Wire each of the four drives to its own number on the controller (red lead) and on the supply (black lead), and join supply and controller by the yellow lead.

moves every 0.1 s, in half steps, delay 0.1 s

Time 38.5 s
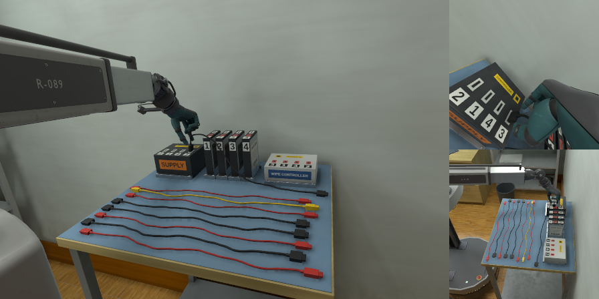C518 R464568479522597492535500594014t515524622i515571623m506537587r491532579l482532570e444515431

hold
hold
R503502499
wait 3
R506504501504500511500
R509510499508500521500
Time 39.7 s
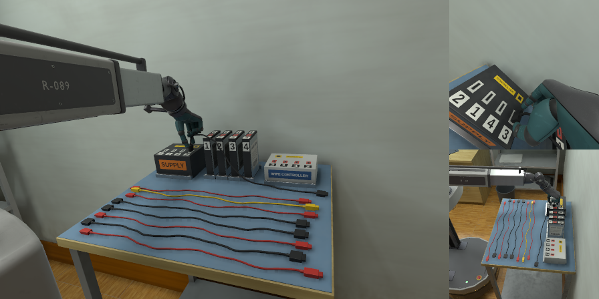C518 R465571478502600499535500594014t515524622i515571623m507536586r491532579l482532570e454518427

R507512499507500518500
R503506499503500508500
Rm499501503
Rm499501504
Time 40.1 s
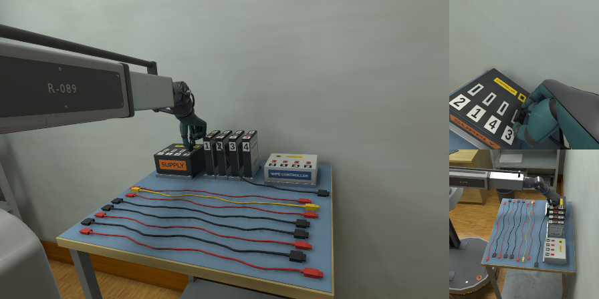C518 R465573478491599504535500594014t515524622i515571623m507536585r491532579l482532570e458520425

Rt500502500i500495500m500501503
Rt500505500i500492499m500501502
hold
Rt500505500i500499500
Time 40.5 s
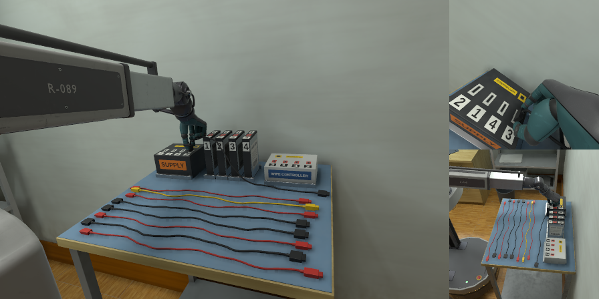C518 R465573478491599504535500594010t515526622i515567623m506536585r491532579l482532570e458520425

Rt500504500i500501500
Rt500504500
Rt500501500i500498500
Rt502520492i503477494m500499500r501499497l501500499
